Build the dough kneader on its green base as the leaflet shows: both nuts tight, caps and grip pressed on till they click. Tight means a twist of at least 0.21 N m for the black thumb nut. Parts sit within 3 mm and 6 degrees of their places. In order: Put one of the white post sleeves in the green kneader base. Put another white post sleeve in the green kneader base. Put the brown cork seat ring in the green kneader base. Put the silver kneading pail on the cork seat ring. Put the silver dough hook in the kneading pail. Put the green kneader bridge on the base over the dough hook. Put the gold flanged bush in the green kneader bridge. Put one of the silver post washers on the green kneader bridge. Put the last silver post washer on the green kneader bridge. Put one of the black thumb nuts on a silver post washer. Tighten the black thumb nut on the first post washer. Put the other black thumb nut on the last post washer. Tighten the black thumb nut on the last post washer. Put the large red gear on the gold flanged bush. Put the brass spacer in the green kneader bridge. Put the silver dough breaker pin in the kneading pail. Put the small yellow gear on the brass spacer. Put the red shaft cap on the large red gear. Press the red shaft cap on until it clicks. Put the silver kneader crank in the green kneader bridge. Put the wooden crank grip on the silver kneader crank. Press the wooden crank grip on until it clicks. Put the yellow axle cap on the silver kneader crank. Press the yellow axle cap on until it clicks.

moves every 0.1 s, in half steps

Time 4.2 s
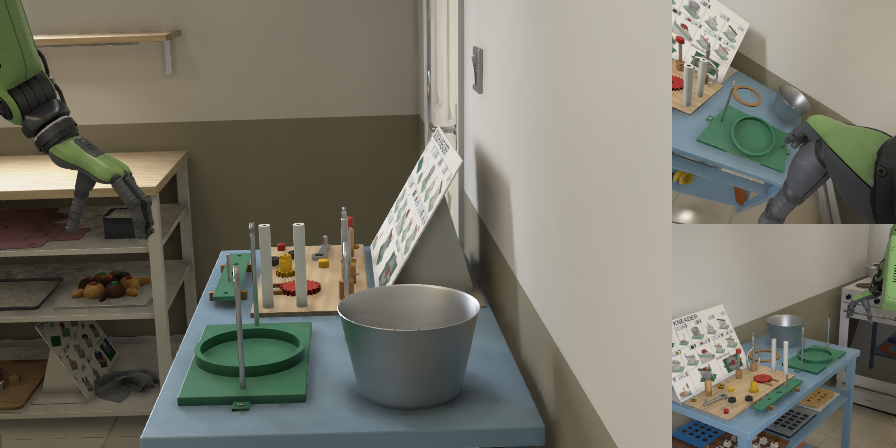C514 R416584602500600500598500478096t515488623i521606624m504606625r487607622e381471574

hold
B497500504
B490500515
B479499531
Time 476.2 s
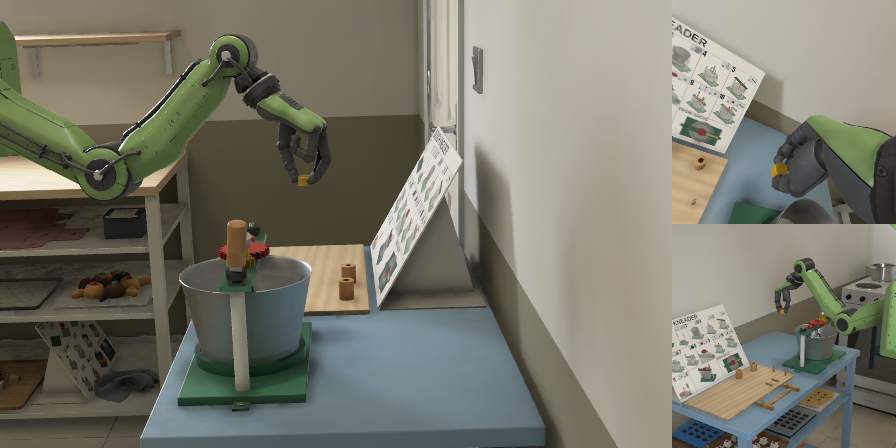C514 R486575643500600500596500473014t515530625i524559627m506559625r490543556e406573652

R464500389499536502500
R461500390499538502500
R457500392500538500500
R454500394500538500500
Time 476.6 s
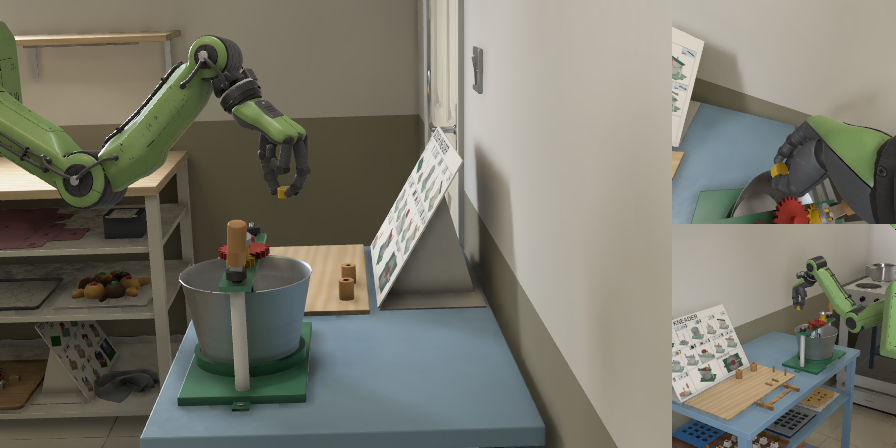C514 R478575620500600500585500448014t515530625i524559627m506559625r490543556e401573638

R450500399500538500500
R449500406500538500500
R450500416500536500500
R454502428499530502500
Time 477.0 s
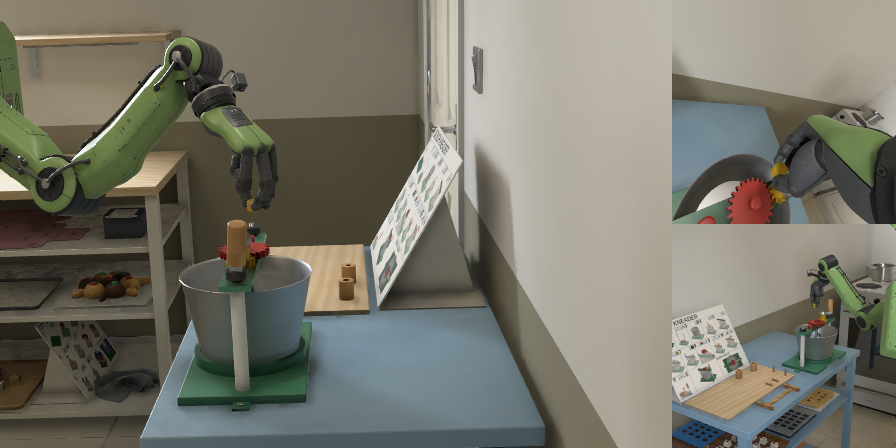C514 R468575600500600501568500426014t515530625i524559627m506559625r490543556e395573626

R470512455499520502500
R484522480500510500500
R496518495
hold
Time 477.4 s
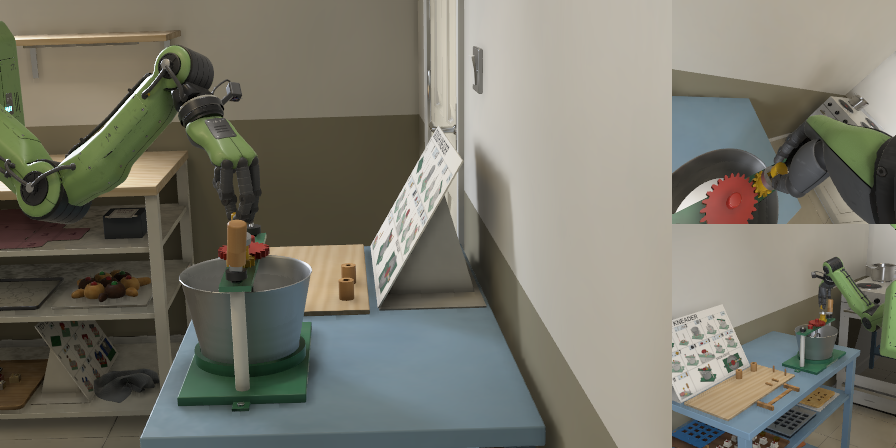C514 R464578594500600500560500420014t515530625i524559627m506559625r490543556e391574623

hold
R497498501500500500500
hold
hold
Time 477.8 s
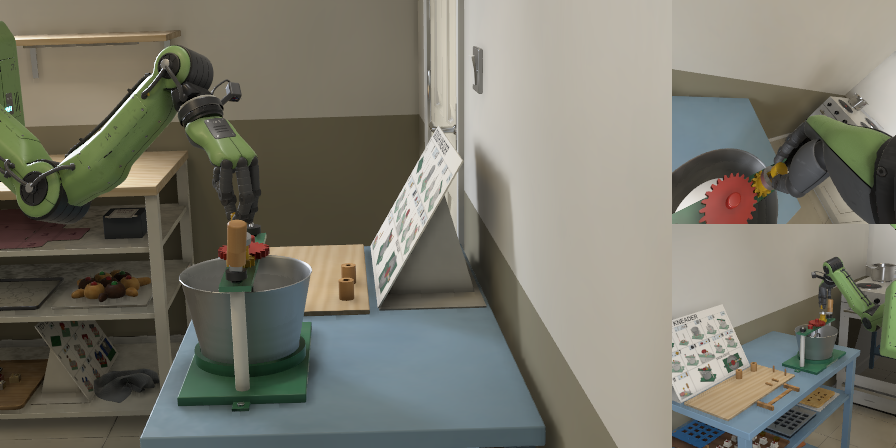C514 R464578594500600500560500420014t515530625i524559627m506559625r490543556e391574622

hold
R500510500
R500518500
R500520500
R500514500
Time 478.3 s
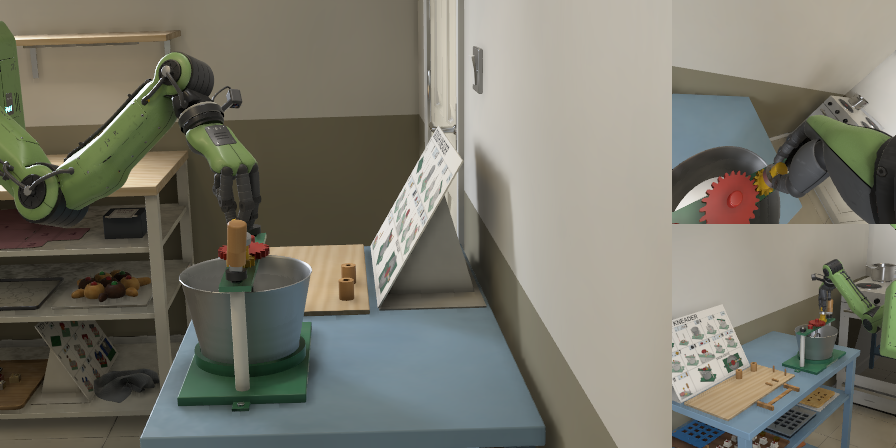C514 R464581594500600500560500420014t515530625i524559627m506559625r490543556e390576623

hold
R499502502
hold
R499500502500500500500
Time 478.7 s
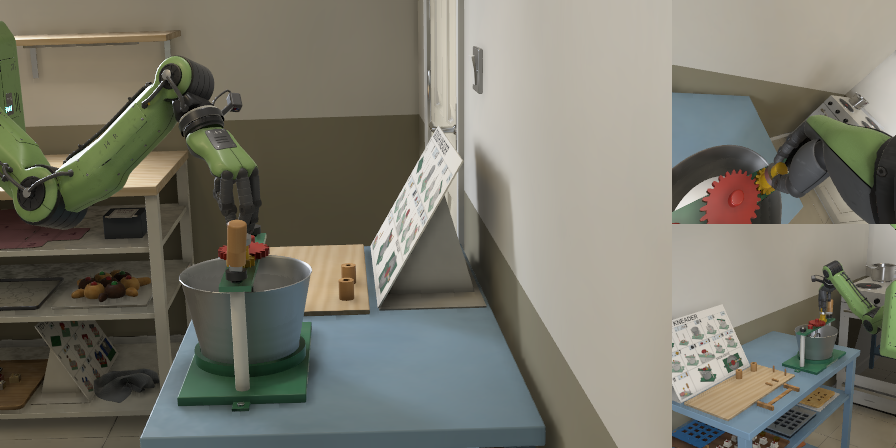C514 R464582594500600500560500420014t515530625i524559627m506559625r490543556e390576623

Rt501511497i498492497m500497499
Rt500504499i499497499m500499499
Rt500499500i500501500m500501500
Rt501498500i500502500m500502500
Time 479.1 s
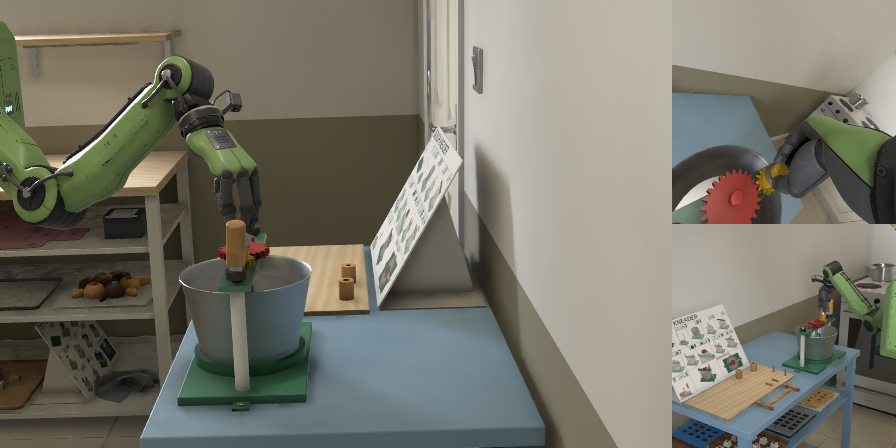C514 R464582594500600500560500420016t514529625i524560627m506560625r490543556e390576623

Rt501497500i500503500m500503500
Rt501496500i500504500m500504500
Rt500496500i499508499m500505500r500498504
Rt500500499i499505499r500499505
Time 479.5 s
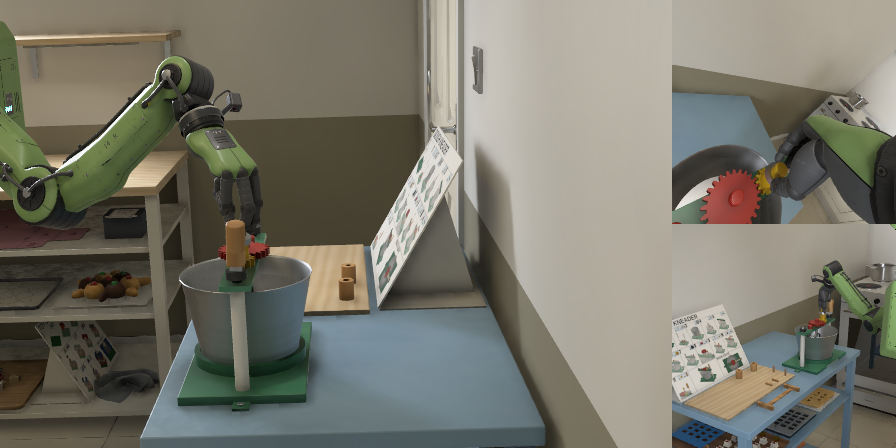C514 R464582594500600500560500420024t515525625i524565627m506565625r490542557e390576623

Ri499502499r500499506
Rt500502500r500499506
Ri500499500r500499505
hold
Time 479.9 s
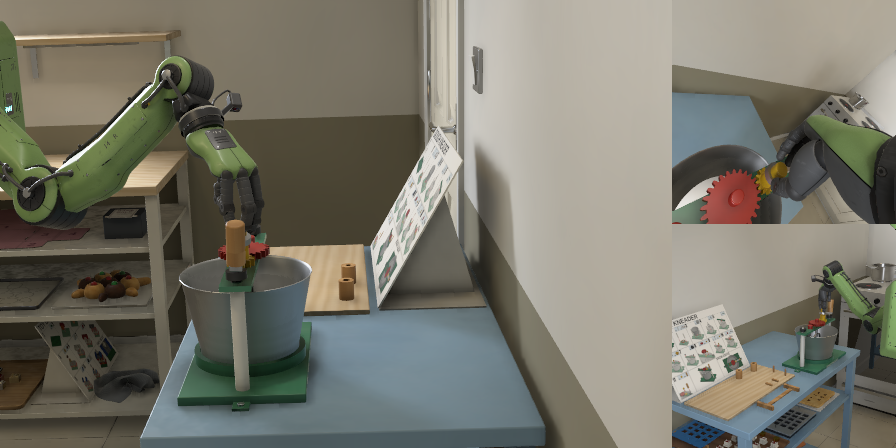C514 R464582594500600500560500420025t515527625i523567626m506567625r490540564e390576623

R500498500
R500492500
R499486502
R498484503
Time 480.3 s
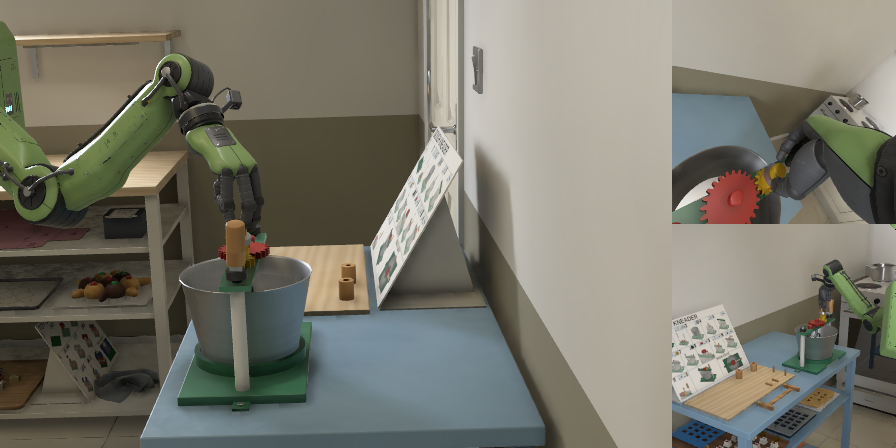C514 R464581594500600500560500420025t515527625i523567626m506567625r490541566e390576623

R498484503
R499488502
hold
R500500500500500500500
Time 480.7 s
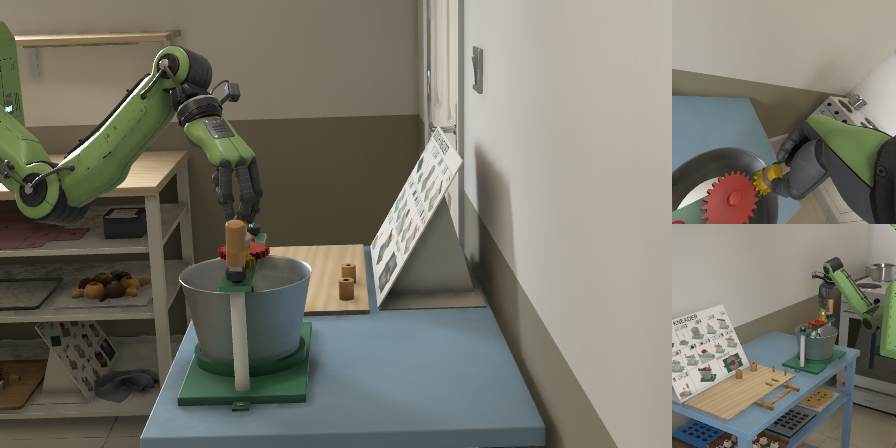C514 R464578595500600500560500420025t515527625i523567626m506567625r490541566e391575622

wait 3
Rt500506500i500494500m500495500
hold
Rt500506500i500494500m501495500
Rt500506500i500494500m501495500
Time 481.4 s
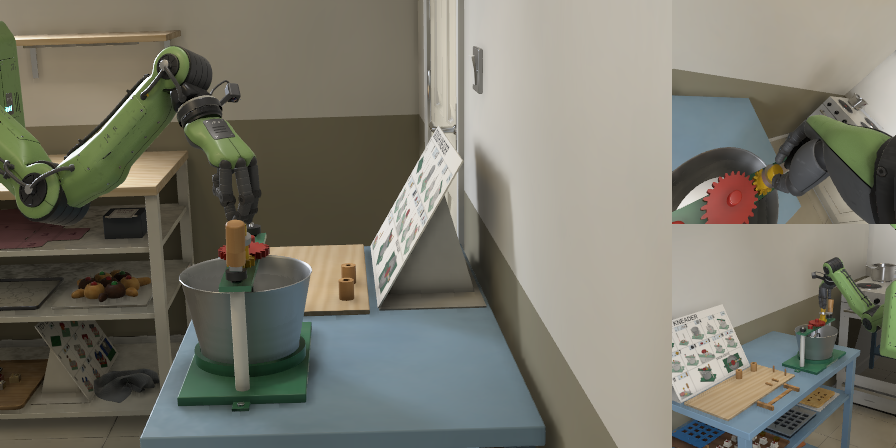C514 R464578595500600500560500420014t515532625i523561626m506562625r490541566e391575622

Rt500505500i500495500m500495500
Rt500505499i500497499m500498499
Rt501519493i498490496m499491496r500500498
Rt499501500i500499500m500498500r500500501
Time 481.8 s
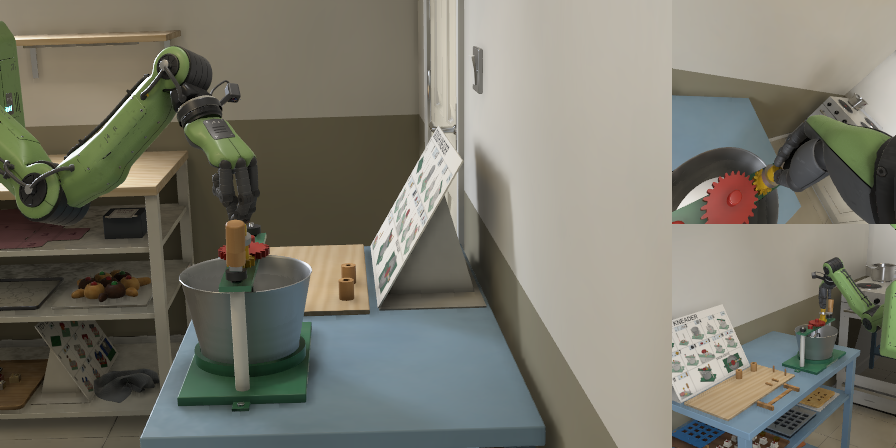C514 R464578595500600500560500420000t516541623i523555625m506557624r490541565e391575622

Rr500500501
Rt500494502i501502501
hold
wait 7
R502502501
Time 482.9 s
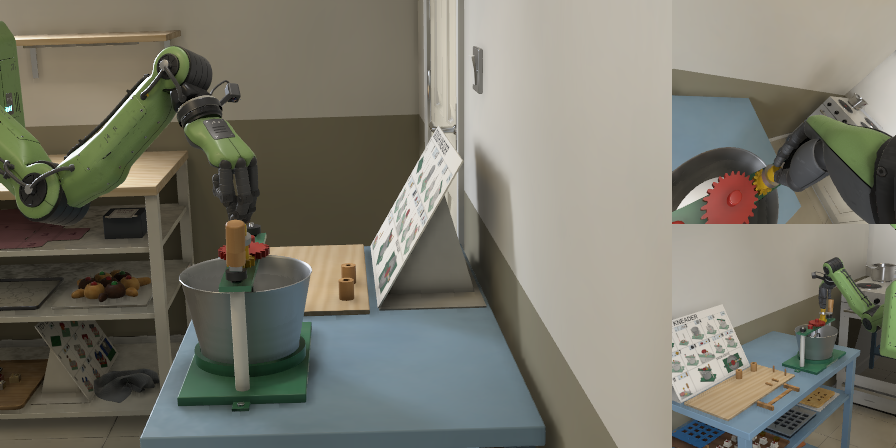C514 R464578595500600500560500420002t515538624i524556625m506556625r490541566e391575622

R500510500
R499516502
R499520502
R499526502500502500500
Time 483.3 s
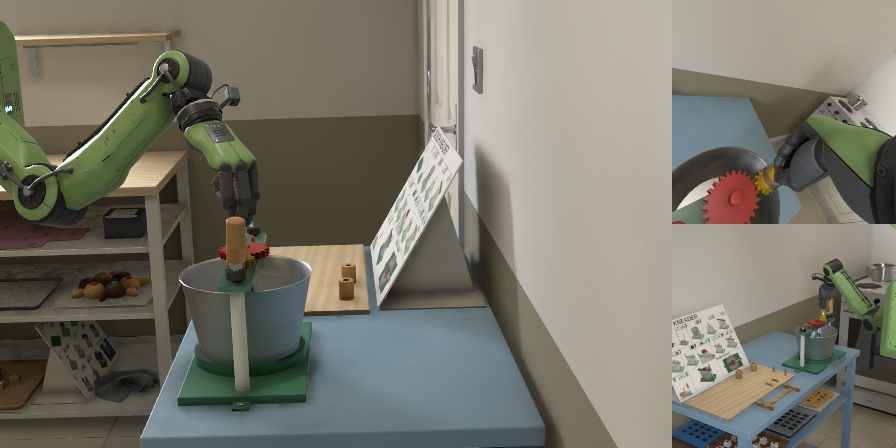C514 R464580595501600499560499420002t515538624i524556625m506556625r490541566e390576623

R499534502
R497542501502502504500
R496550502m500501501
R499554502
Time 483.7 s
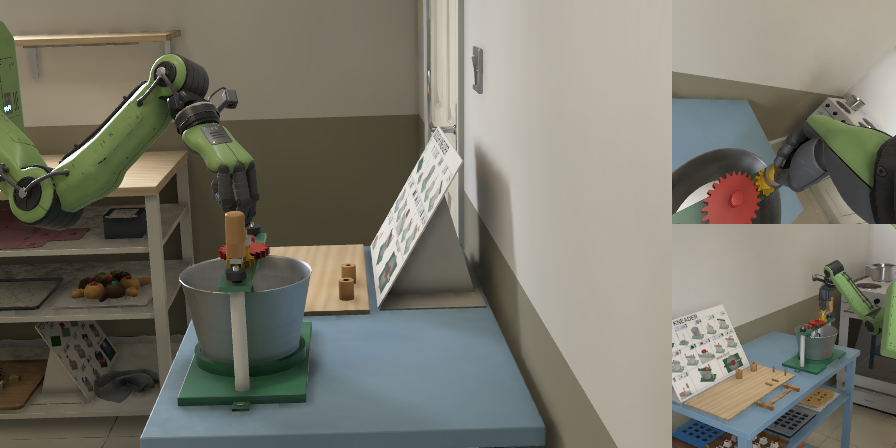C514 R464580595504600498559496420002t515538624i524555625m506555625r490541566e389577622

R499554502
Ri500501501
R499554502
Rm500502502
R499546502
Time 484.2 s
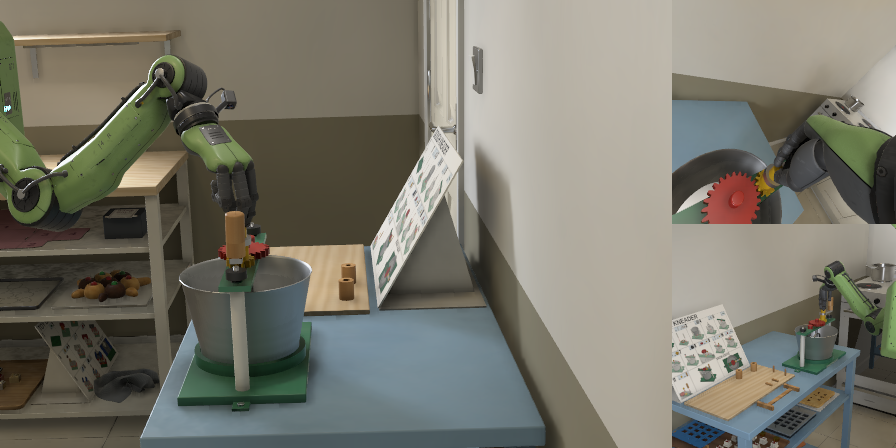C514 R464580595505600498559495420002t515538624i524555625m506555625r490541566e388578622

R500530500
R503512499505498510500
R503496499
R501486498
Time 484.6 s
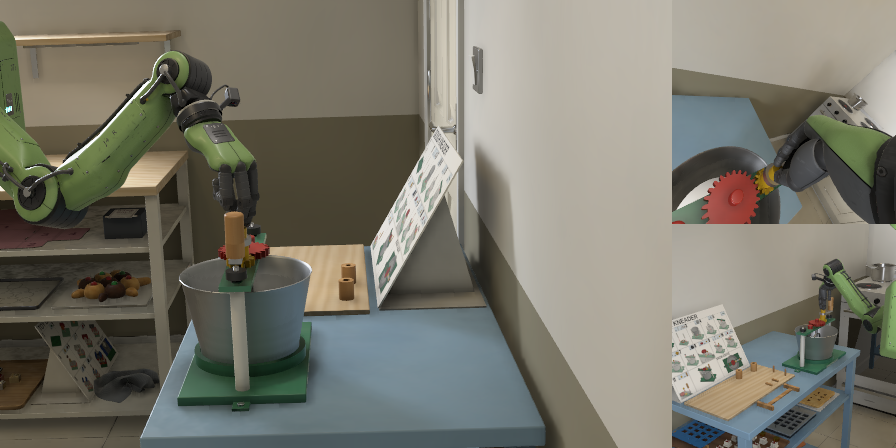C514 R464580595500600500560500420003t515538624i524556626m506556626r490541566e390576622

R500486500
Rm500499500
Rm500499499
hold
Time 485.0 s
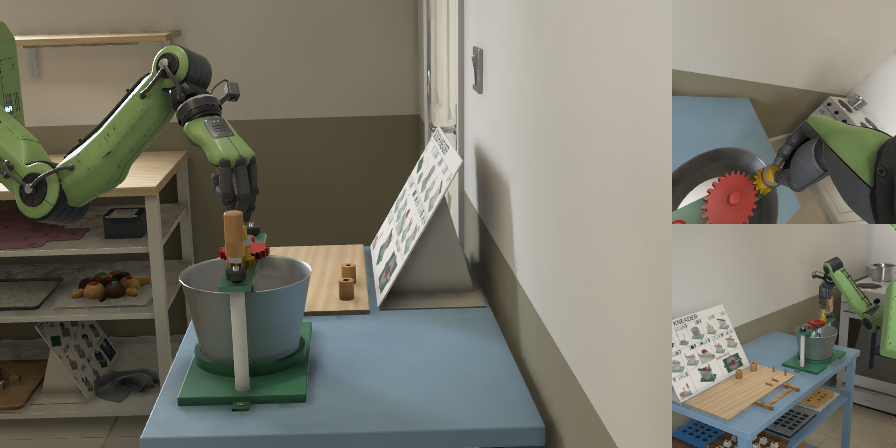C514 R464578595500600500560500420003t515538624i524556626m506556626r490541566e391575622

hold
hold
R502500501
hold
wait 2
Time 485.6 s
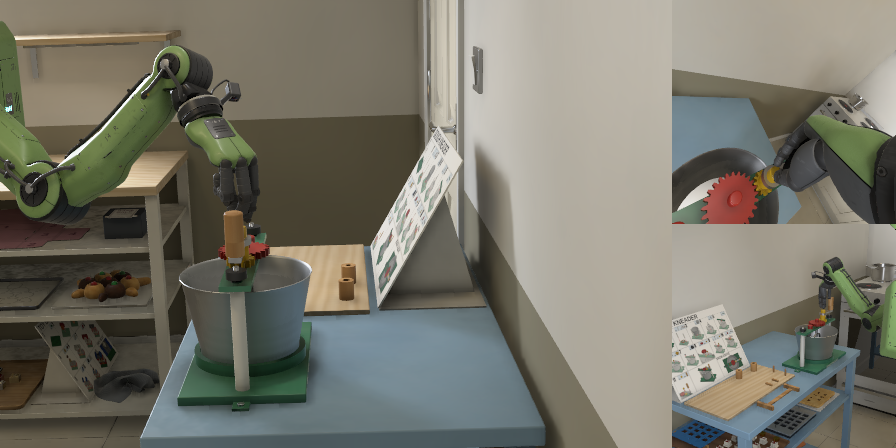C514 R464578595500600500560500420003t515538624i524556626m506556625r490541566e391575623

R499480502500498500500t500492500i500507499m500507500
R499456502500496500500t500484500i500515499m500516500
R500432500500494500500t500477500i500523500m500523500
R497424493t500477500i500523500m500523500
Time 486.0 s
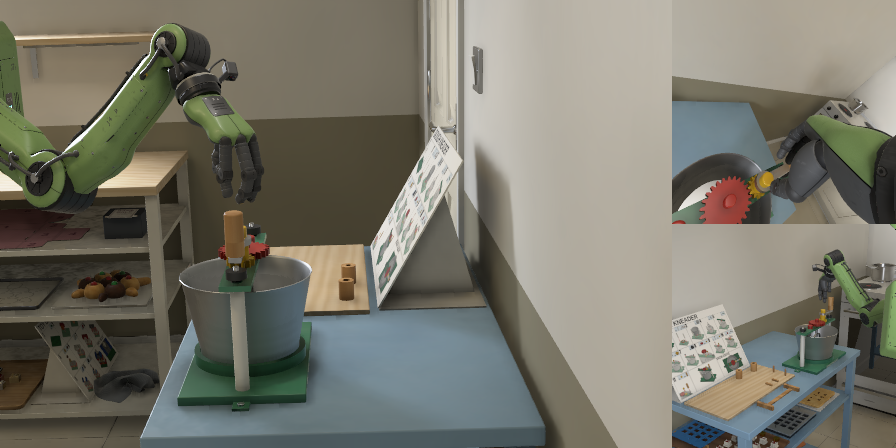C514 R464568595500600500562500422039t515520625i524574626m506574625r490541566e394570622

R487428475500502500500t500484500
R475442453500512500500
R467462434500520500500
R462480426500524500500i500501500
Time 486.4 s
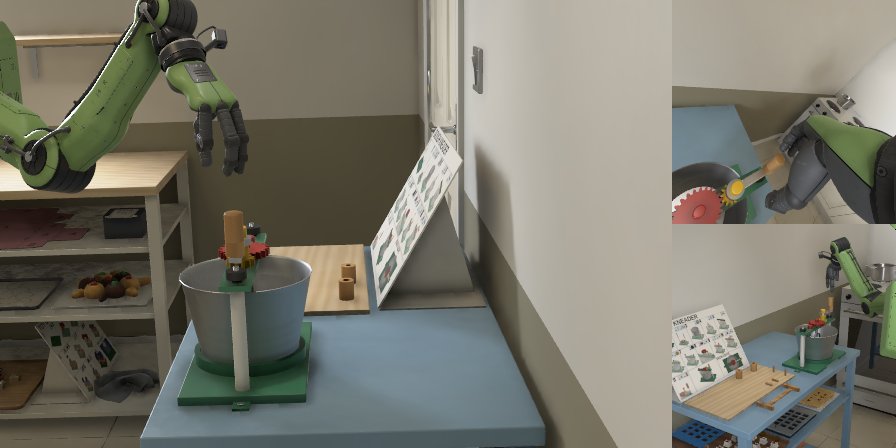C514 R459557584500600500555500416062t515508625i524585625m506585625r490541566e395561617

R467490436500520500500
R475494453500514500500
R487496475498508499500
hold
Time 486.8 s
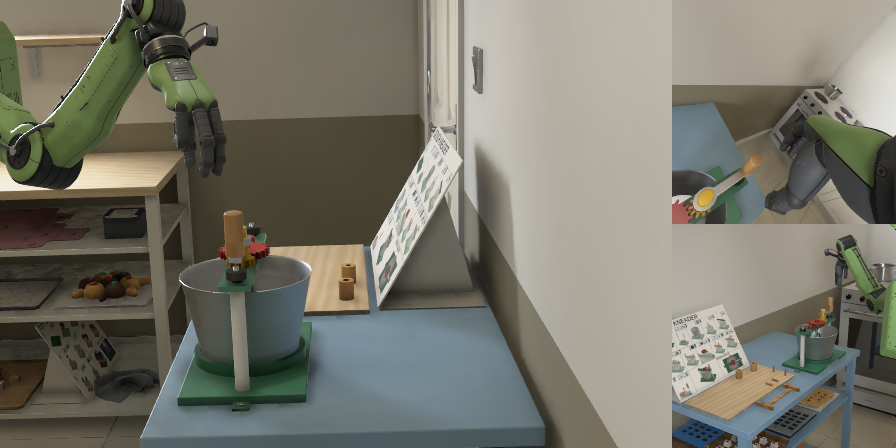C514 R455556576500600500547500411062t515508625i524585625m506585625r490541566e392558612

hold
R499502502
hold
hold
